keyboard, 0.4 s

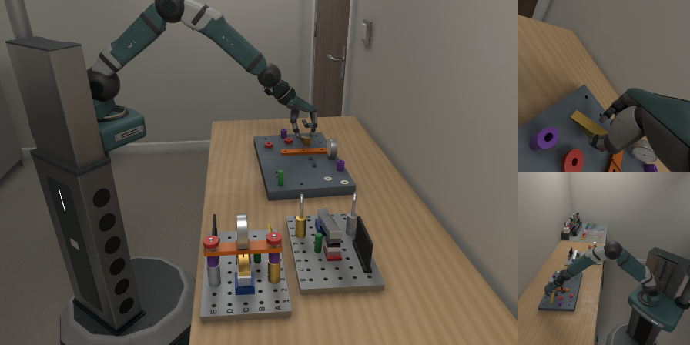R 149 531 1299, 6 99 -14, 98 -3 19, 16, tips 15 25 125, 15 68 125, 6 44 74. Base. Camera 596, -1 46 89, 100 2 0

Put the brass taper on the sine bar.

> f14 x1
